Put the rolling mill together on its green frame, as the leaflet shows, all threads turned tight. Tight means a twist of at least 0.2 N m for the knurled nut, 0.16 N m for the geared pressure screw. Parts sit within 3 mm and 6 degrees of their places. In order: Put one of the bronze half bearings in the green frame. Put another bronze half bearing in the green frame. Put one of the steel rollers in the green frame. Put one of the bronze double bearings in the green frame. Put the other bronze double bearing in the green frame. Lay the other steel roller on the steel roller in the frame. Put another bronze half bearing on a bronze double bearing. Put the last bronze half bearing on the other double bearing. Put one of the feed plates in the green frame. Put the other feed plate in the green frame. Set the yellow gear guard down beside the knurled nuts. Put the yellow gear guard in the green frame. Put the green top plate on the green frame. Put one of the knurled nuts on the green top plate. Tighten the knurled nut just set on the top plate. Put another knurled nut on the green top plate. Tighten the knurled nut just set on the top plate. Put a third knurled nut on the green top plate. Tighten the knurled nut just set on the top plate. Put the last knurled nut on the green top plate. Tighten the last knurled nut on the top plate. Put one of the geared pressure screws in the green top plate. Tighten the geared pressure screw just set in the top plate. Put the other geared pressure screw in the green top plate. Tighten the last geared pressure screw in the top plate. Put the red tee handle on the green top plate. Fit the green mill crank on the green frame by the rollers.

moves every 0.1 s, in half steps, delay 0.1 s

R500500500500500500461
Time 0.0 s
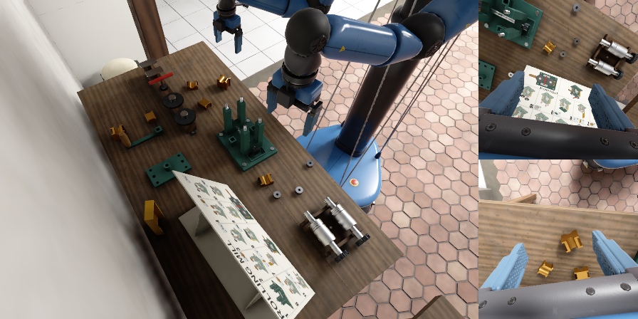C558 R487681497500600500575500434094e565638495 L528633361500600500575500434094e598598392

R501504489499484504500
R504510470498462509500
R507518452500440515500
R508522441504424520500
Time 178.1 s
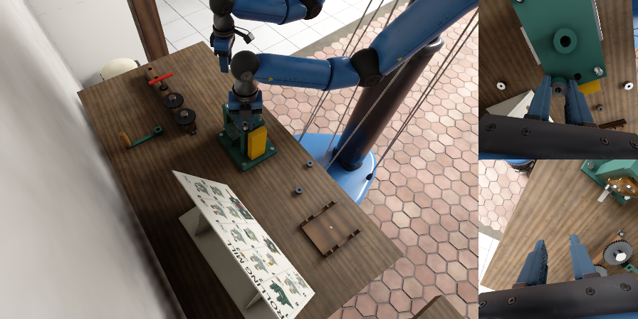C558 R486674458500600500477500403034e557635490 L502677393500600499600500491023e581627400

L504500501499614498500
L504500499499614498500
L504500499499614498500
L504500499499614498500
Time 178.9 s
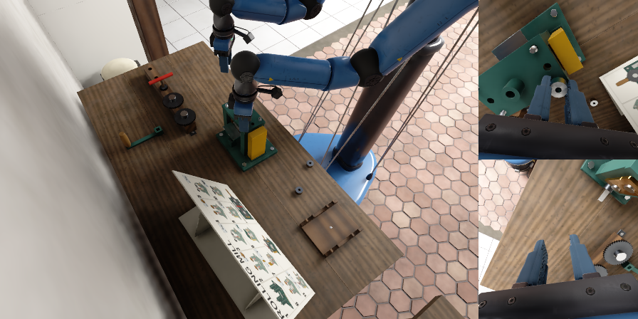C558 R486674458500600500477500403034e557635490 L502677393499600500474500403023e582627400

L505500496498614499500
L503500495498614499500
L503500495499614498500
L503500495498614499500
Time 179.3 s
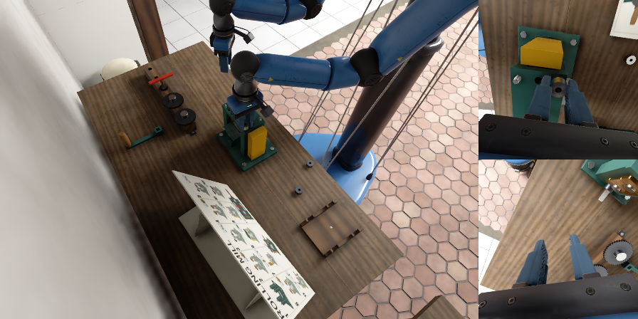C558 R486674458500600499477499403034e557635490 L502677393500600500409500458023e581627400

L503500495498614501500
L501500496500614500500
L501500496499614498500
L501500496500606500512
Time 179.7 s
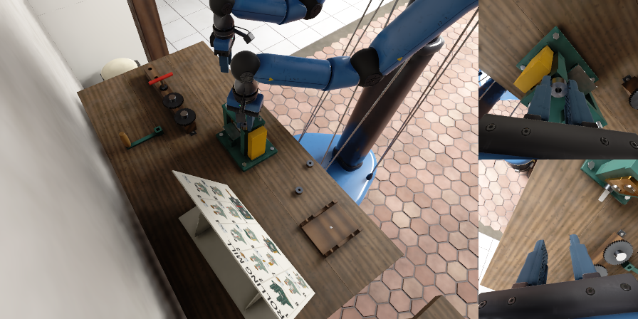C558 R486674458500600499477499403034e557635490 L502677393500600500409500542023e581627400

L501500496500566500500
hold
L499500498
L500500500498492501500
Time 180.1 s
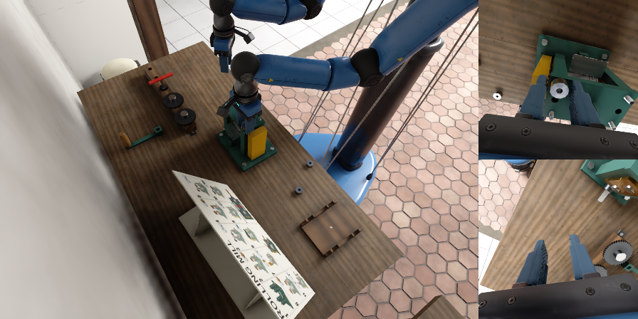C558 R486674458500600500477500403034e557635490 L502677392500600500442500581035e581627400

L500498500498452501500
L500498500500408500500
L500500500500390500500
L502500499500386500500
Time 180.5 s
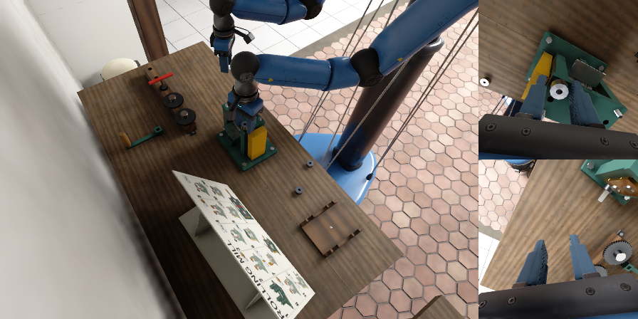C558 R486674458500600500477500403034e557635490 L502677392500600499417500556035e581626400

L502498499500386500500
L502498499500386500500
L501500502500386500500
L501500502500386500500
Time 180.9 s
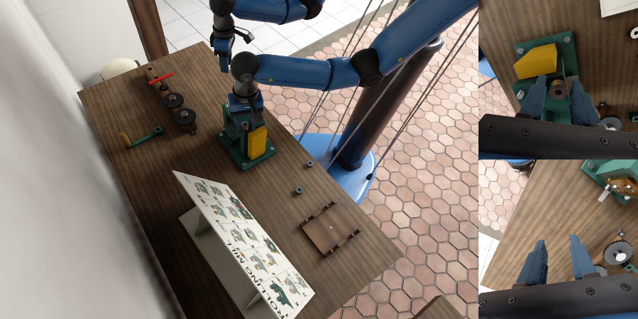C558 R486674458500600500477500403034e557635490 L502677392500600500404500473035e581627400

L501500502500386500500
L500500500498384501500
L500500500498384501500
L500498500500386500500
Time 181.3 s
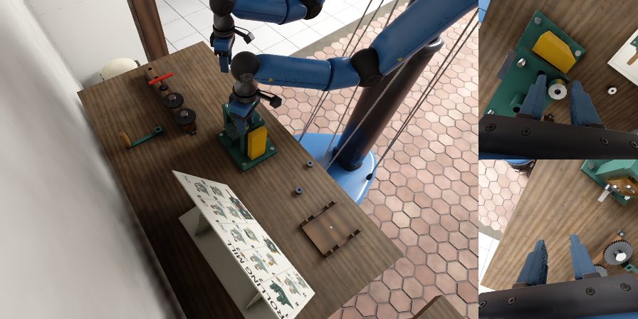C558 R486674458500600500477500403034e557635490 L502677392500600499459500409035e581627400

L502498499501386502500
L502500499501386502500
L501500502500386500500
L501500502500386500500
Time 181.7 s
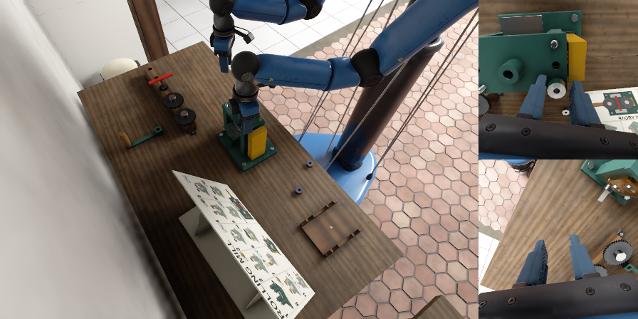C558 R486674458500600500477500403034e557635490 L502677392500600499544500410035e582627400

L500500500500386500500
L500500500500386500500
L498498501500386500500
L500498500500386500500
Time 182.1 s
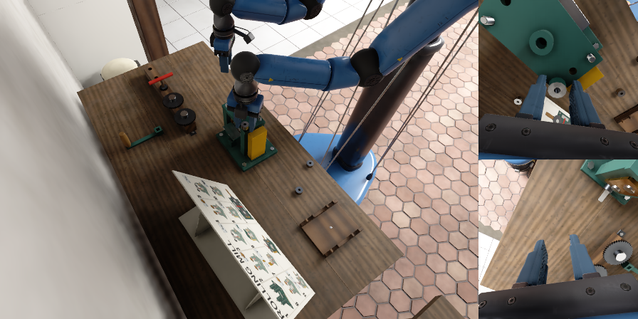C558 R486674458500600500477500403034e557635490 L502677393501600499597499476035e581627400

L500498500501386502500
L500500500499386502500
L500500500500386500500
L500500500500392500465
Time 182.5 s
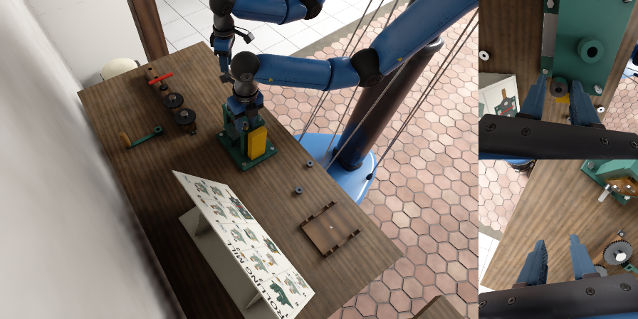C558 R486674458500600500477500403034e557635490 L502677392500600499581500559035e581627400

L500500500500434500500
L500500500500478500500
hold
L500498500
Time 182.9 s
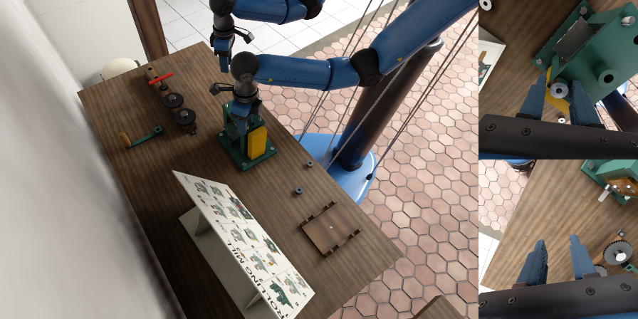C558 R486674458500600500477500403034e557635490 L502677392500600500542500591035e581626400

hold
L499498498500508500500
L499498498500548500500
L500498500500592500500
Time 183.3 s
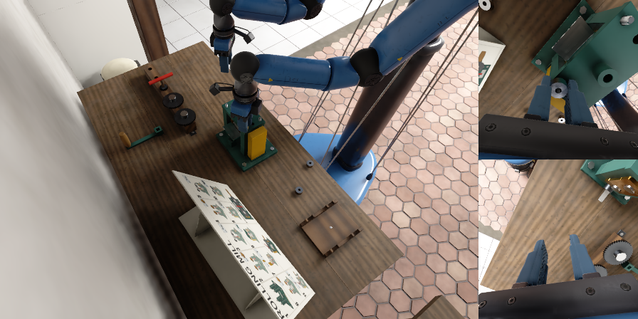C558 R486674458500600500477500403034e557635490 L502677393501600500544500590023e581626400

L500498500500612500500
L500498500500614500500
L502498499500614500500
L502498499500614500500
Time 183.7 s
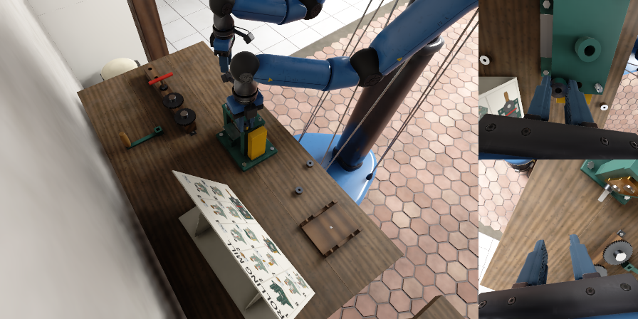C558 R486674458500600500477500403034e557635490 L502677393500600500594500534023e581626400

L502498499500616500500
L502498499500614500500
L504498499500614500500
L504498499500614500500
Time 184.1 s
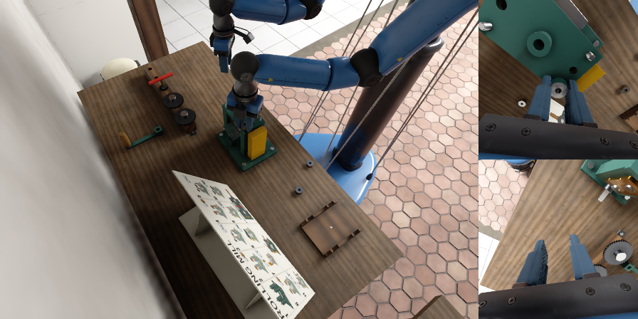C558 R486674458500600500477500403034e557635490 L502677393500600499586500450023e581627400

L504498499499614498500
L504498499499614498500
L504498499499616498500
L503498497499616498500
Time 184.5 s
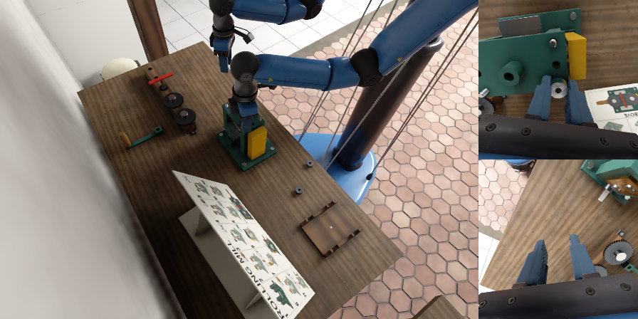C558 R486674458500600500477500403034e557635490 L502677393500600500517500402023e582627400

L503498497499614498500
L503498497499614498500
L503498497499614498500
L503498495499614498500
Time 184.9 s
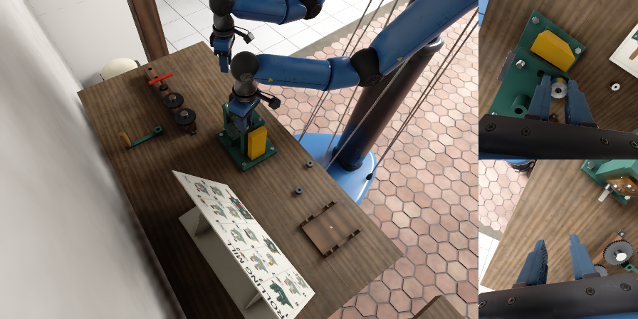C558 R486674458500600499477499403034e557635490 L502678393500600500436500423023e582627400

L503498495499614498500
L503498495499614498500
L503498495500614500500
L501498496498616501500
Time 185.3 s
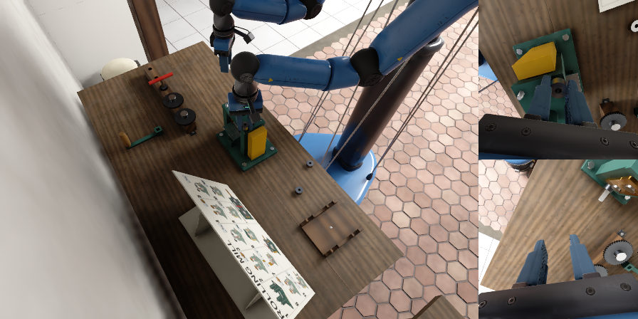C558 R486674458500600499477499403034e557635490 L502678393500600500400500500023e581627400

L501498496498614499500
L501498496500606500512
L501498496500566500500
L501498496498522501500
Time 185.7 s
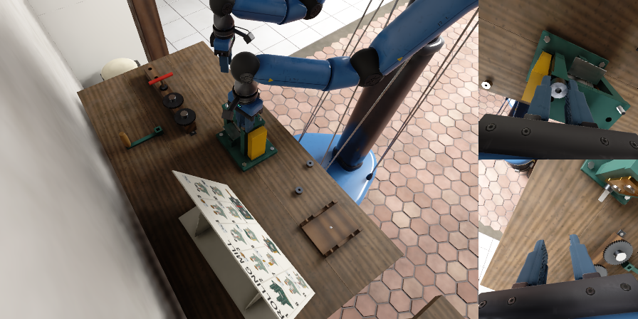C558 R486674458500600499477499403034e557635490 L502678393500600500434500575023e581627400

hold
hold
hold
hold
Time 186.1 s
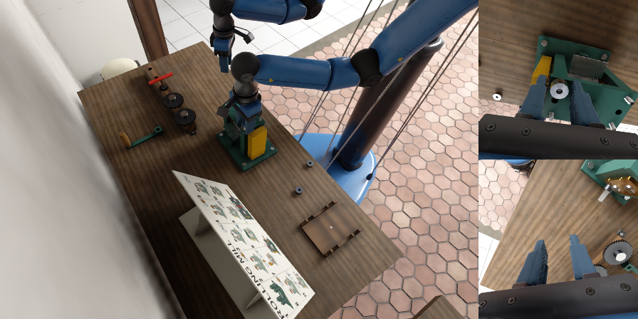C558 R486674458500600500477500403034e557635490 L502677392500600500442500581035e582627400

hold
hold
hold
L500500500500452500500
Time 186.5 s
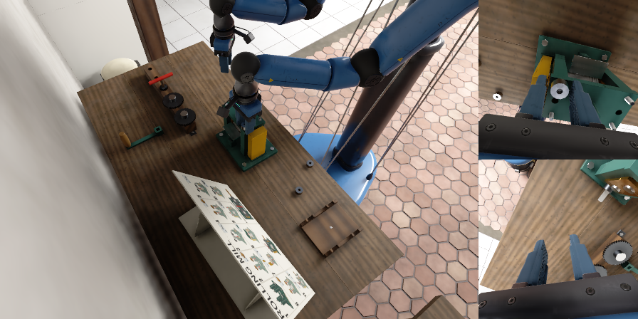C558 R486674458500600500477500403034e557635490 L502677392500600500442500581035e582627400

L500500500500404500500
L502500499500388500500
L502498499500386500500
L500498500500386500500
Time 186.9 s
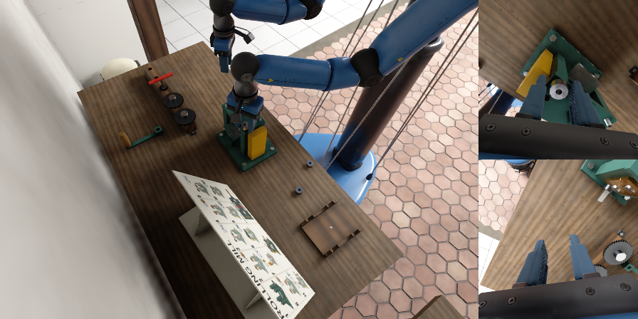C558 R486674458500600500477500403034e557635490 L502678392500600500407500537035e582627400

L500500500500386500500
L500500500500384500500
L502500499500386500500
L502498501500386500500
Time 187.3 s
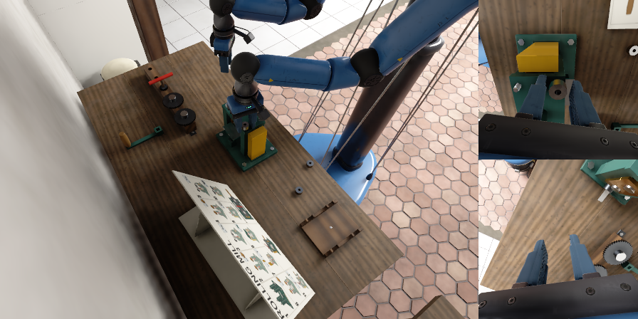C558 R486674458500600500477500403034e557635490 L502678392500600500412500452035e581627400

L501498502500386500500
L501500502500386500500
L500500500500386500500
L500500500500386500500
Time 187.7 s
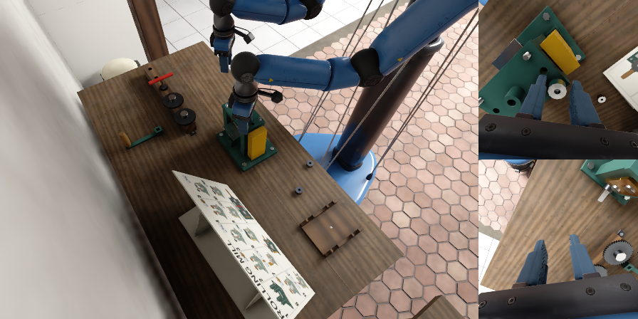C558 R486674458500600500477500403034e557635490 L502677392500600500480500402035e582627400

L500500500500386500500
L500500500500384500500
L500498500498386501500
L501498502498386501500
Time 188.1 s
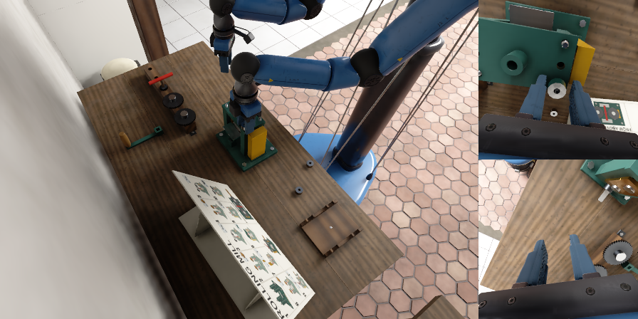C558 R486674458500600500477500403034e557635490 L502678392500600500562500422035e581627400

L501498502501386502500
L500500500501386502500
L500500500500384500500
L500500500500386500500
